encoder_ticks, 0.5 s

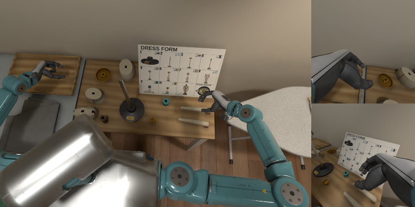R joints 80 100 -91 113 128 -37 -10, 378 -366 223, -10 57 -82, 99 17 0, 32, tips 15 24 125, 24 70 125, 6 70 125. L joints 17 64 -15 107 65 -44 63, 521 329 196, 22 -67 -71, -91 -40 9, 31, tips 15 -14 125, 15 -76 125, 7 -44 74. Torso joints 350. Base. Camera 70 -178 1095, 33 3 -95, 7 -100 -1
2953,3184,1008,3337,3509,1624,1935,32,15,24,125,24,70,125,6,70,125,2241,2774,1877,3267,2787,1551,2767,31,15,-14,125,15,-76,125,7,-44,74,350,0,0,2048

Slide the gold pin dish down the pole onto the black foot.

2953,3184,1008,3337,3509,1624,1934,32,15,24,125,24,70,125,6,70,125,2462,2526,1679,2996,2764,1544,2473,28,15,-16,125,15,-77,125,6,-44,74,350,0,0,2048
